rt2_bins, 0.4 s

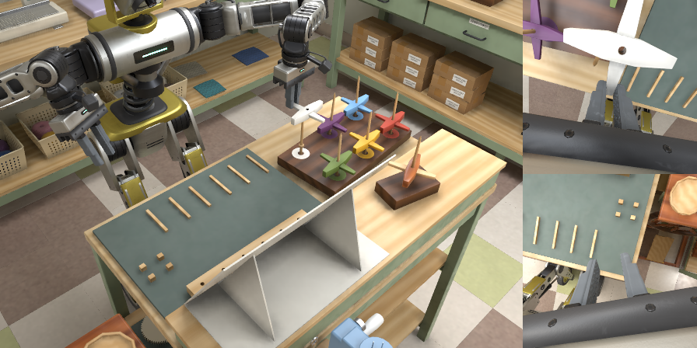R 360 -275 267, 34 18 -92, 47 -88 0, 29. L 397 240 210, -1 0 -100, 14 -99 0, 11. Base. Camera 1229 -530 964, -58 46 -67, 62 78 0

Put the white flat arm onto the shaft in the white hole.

0 126 114 135 127 129 120 187 128 129 128 127 128 128 254 128 128 128
